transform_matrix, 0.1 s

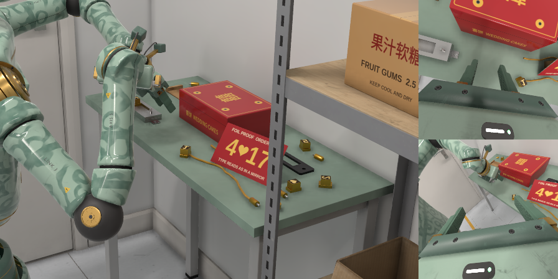R 398 -175 1071, 34 82 -45, 90 -43 -10, 110. L 573 89 898, 54 13 -83, 20 -98 -2, 46. Base. Camera -23 -1590 1581, 36 84 -40, 92 -39 2
right matrix: 0.276 0.899 0.340 0.398 0.373 -0.426 0.824 -0.175 0.886 -0.101 -0.453 1.071; gripper: 0.110
left matrix: 0.817 0.205 0.539 0.573 0.161 -0.979 0.128 0.089 0.554 -0.018 -0.832 0.898; gripper: 0.046
base: 0.000 0.000 0.000

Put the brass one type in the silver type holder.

right matrix: 0.275 0.899 0.340 0.398 0.373 -0.426 0.824 -0.174 0.886 -0.100 -0.453 1.071
left matrix: 0.829 0.032 0.558 0.576 0.020 -0.999 0.027 0.063 0.559 -0.012 -0.829 0.897
